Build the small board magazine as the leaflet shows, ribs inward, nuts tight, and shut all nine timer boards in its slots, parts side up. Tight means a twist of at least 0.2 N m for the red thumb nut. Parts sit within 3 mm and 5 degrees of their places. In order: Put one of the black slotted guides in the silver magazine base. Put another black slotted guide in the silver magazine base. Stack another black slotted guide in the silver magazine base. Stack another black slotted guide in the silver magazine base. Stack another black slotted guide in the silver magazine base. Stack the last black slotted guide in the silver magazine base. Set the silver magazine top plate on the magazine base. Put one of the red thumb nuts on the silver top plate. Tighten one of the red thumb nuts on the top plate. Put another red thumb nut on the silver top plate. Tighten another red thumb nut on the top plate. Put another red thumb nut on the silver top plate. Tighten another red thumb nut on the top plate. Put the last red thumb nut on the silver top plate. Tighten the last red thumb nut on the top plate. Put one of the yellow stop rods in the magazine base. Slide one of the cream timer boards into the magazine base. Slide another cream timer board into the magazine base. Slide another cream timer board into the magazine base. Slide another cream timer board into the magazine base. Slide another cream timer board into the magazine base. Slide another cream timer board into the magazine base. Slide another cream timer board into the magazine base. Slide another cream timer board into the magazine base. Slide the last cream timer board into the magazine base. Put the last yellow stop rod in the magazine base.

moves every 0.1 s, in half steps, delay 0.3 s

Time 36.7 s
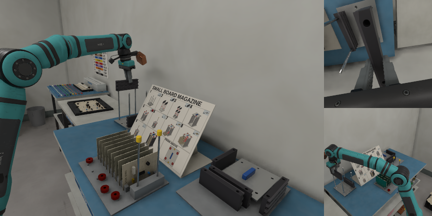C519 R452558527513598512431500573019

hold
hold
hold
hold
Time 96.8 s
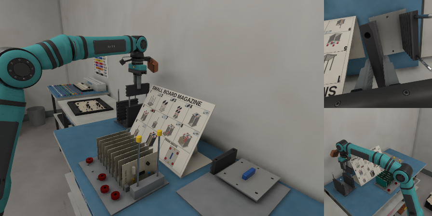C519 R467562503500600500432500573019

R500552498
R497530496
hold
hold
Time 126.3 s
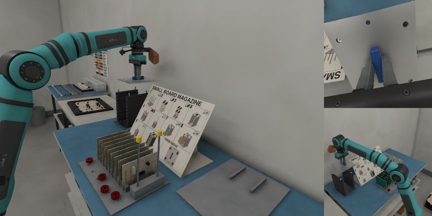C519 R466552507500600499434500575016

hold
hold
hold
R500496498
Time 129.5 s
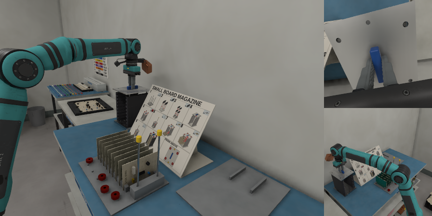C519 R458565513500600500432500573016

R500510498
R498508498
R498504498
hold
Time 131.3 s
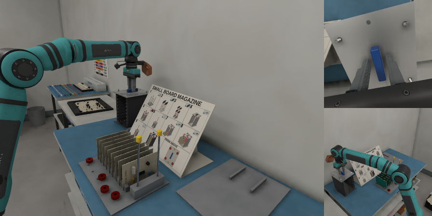C519 R457566513500600500432500573031

R492498412500558500500
R489510380500576500500
R486516359500592500500
R484522347500600498500
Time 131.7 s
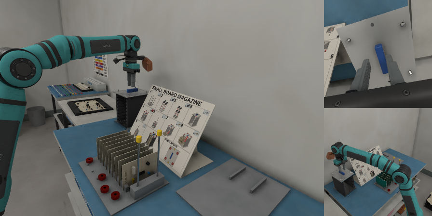C519 R457560508500600500441500581037

R486524342500604498500
R485524338498604498500
R485524338498606500500
R483524339498606500500
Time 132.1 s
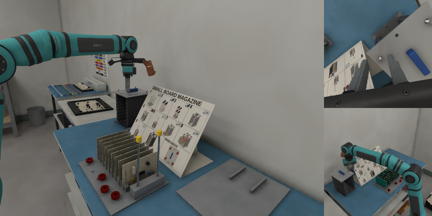C519 R455563486500600500489500599037

R483524341498606500500
R483522341498604500500
R483522341498604500500
R485524338498604498500
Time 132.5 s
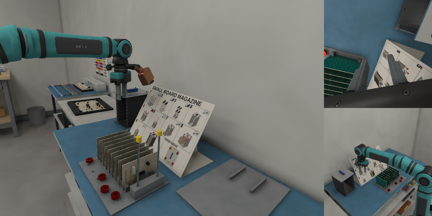C519 R453567459500600501548500587037

R485524338498606498500
R485526340498606498500
R490532342498606500500
R494544345498608500500
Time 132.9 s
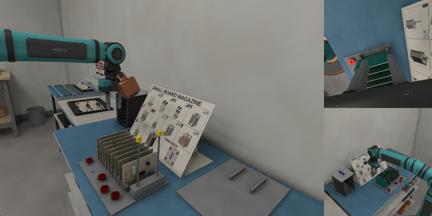C519 R450572433500600501590500544037

R503560352498608500500
R510576361498606500500
R517596378498598500500
R520610396498588500500
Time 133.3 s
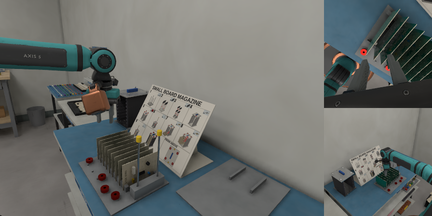C519 R449578407500600501599500484037

R517616423496566501500
R512612446496544501500
R506590471498524500500
R502564486
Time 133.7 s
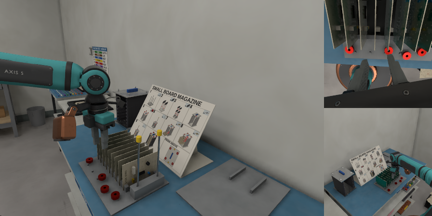C519 R452594388500600501575501434037

R499534494
hold
hold
hold
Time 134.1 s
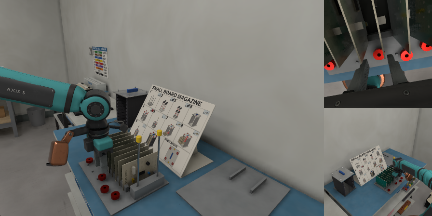C519 R453609383500600501565501424037

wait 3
R498498500
hold
hold
R500512498
R502524498
R502534498
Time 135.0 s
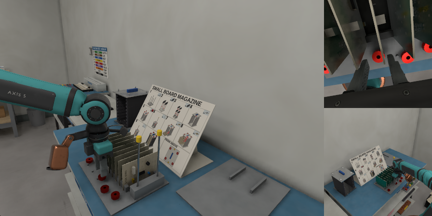C519 R453610383500600500565500424037

R502534500
R500524500
hold
hold
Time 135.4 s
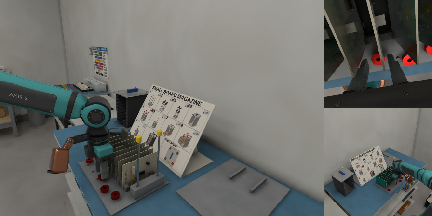C519 R453614383500600500565500424037

hold
hold
R498498498500500500478
hold
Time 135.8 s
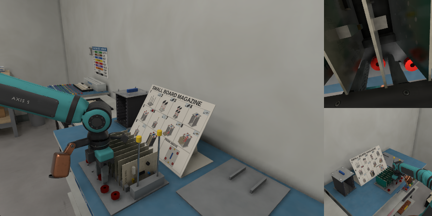C519 R453616383500600500565500424037

hold
hold
hold
hold
R500484498
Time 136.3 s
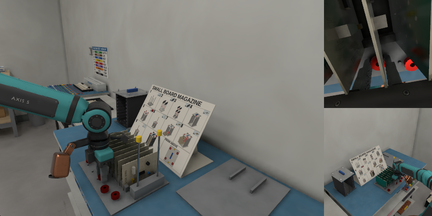C519 R453616383500600500565500424025

R500468500
R498434500500498498500
R494408503500490498500
R482392515500464500500
R470392529500434500500
R464404548500406500500
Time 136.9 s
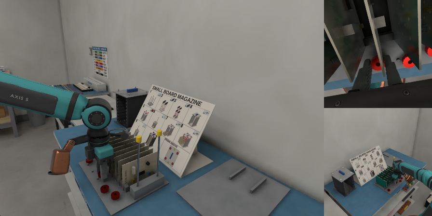C519 R453610383500600500565500424025

R467416563500392500500
R477432582500384500500
R492446596502380500500
R501458605502380500500
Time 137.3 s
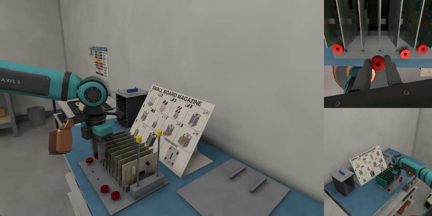C519 R449593388500600500589500454025

R508462610502380500500
R510464614502380500500
R512464613502380500500
R512466615502380500500
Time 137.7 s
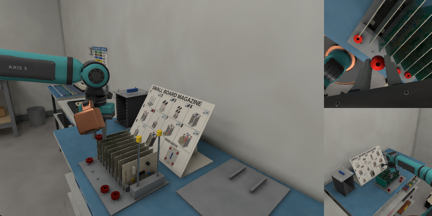C519 R448584404500600499598500521025

R512466615502380500500
R510464616502380500500
R510464614500380500500
R512464613500380500500
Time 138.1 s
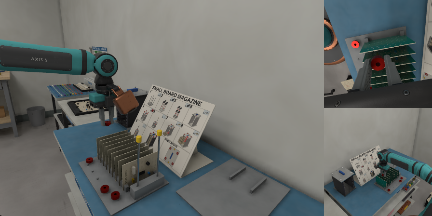C519 R450579423500600499561500579025

R512466615502380502500
R512466615502380502500
R512466615502380502500
R512466613502380500500
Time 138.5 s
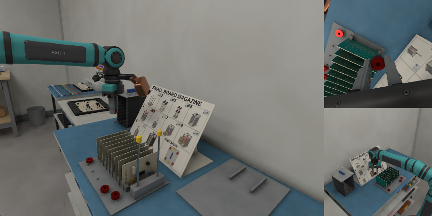C519 R452573442501600499496501600025

R512464613502380500500
R512464613500380500500
R514464615500382500500
R514466615500382500500
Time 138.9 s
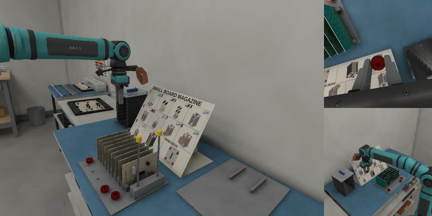C519 R454567461501600500433501574025

R514468609500386502500
R509472594500400502500
R509480576500418502500
R505494550502446500500
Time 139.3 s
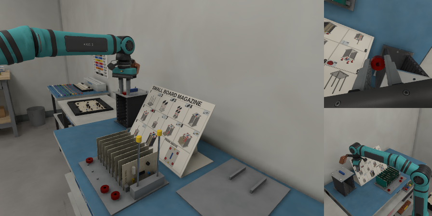C519 R456562480501600500401501514025

R502506528502468500500
hold
hold
R500500500
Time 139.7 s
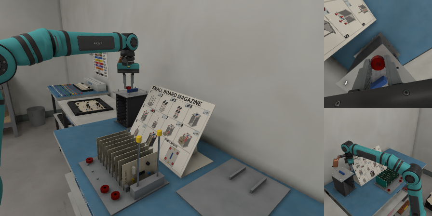C519 R457559493501600500405501470025

hold
hold
hold
hold
hold
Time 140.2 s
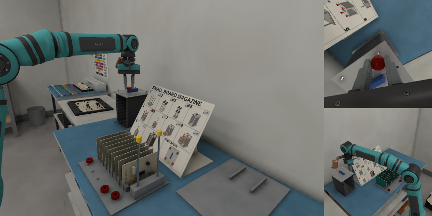C519 R458560494501600500406501466025

R499498496
hold
hold
R500496498
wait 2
R500500498
R498504498
R498508498
R498510498
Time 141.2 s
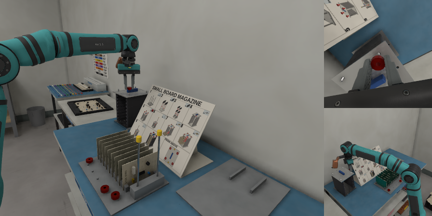C519 R458560493501600500406501467025

R497510496
R497512496
R497512496
R498512498
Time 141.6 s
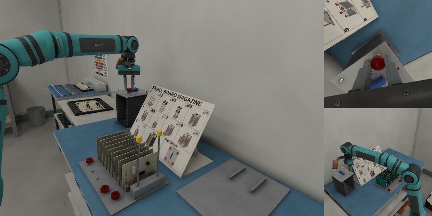C519 R458562493501600500406501467025

R500512498
R500512498
R500512498
R500512498
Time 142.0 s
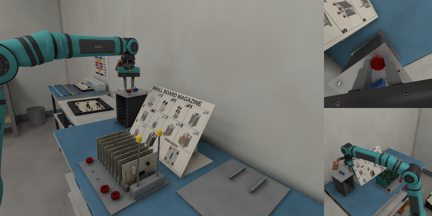C519 R457565493500600500406501467025

R500508498
R498504498
hold
hold
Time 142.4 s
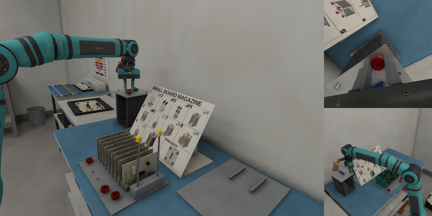C519 R458567493501600500406501467025

hold
hold
R498496498500544500500
R498496498500590500500
R498498498500626500500
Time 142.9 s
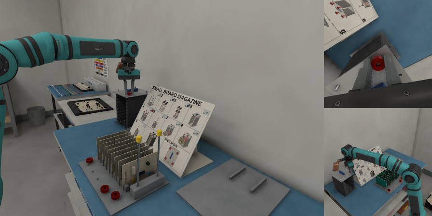C519 R458567493501600500406501467024

R498498498500638500500
R498498498502640500500
R498498498502642500500
R498498500502642500500
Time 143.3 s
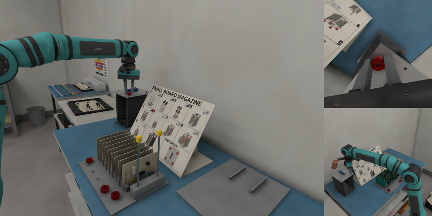C519 R457567493500600500401500515024

R498498498502642500500
R498498498502642500500
R500498498502640500500
R500498498502640500500
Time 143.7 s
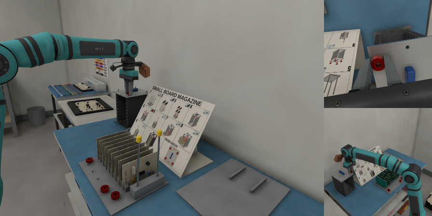C519 R457567493500600500444500583024

R500498498500642500500
R500498498500642500500
R500498498500642500500
R500498498500642500500
